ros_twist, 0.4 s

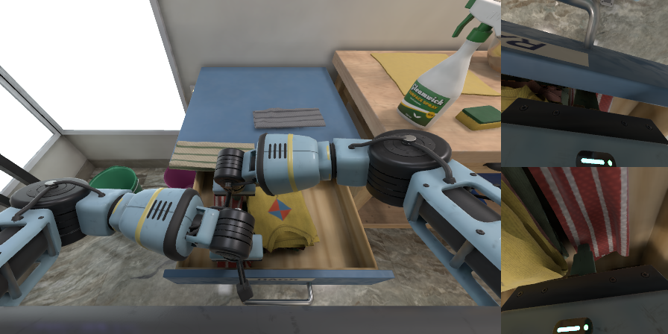R 516 43 24, 21 0 -98, 0 100 0, 0. L 338 29 21, 6 -1 -100, -1 100 -1, 0. Base. Head 0 52. Camera 207 0 570, 62 0 -79, 0 -100 0

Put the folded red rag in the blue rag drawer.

right_twist: {linear: {x: 0.002, y: 0.000, z: -0.006}, angular: {x: 0.00, y: 0.00, z: 0.00}}
right_gripper: {position: 0.000}
left_twist: {linear: {x: 0.000, y: 0.000, z: -0.008}, angular: {x: 0.00, y: 0.00, z: 0.00}}
left_gripper: {position: 0.000}
cmd_vel: {linear: {x: 0.000, y: 0.000}, angular: {z: 0.000}}
head: {pan: 0.00, tilt: 0.00}
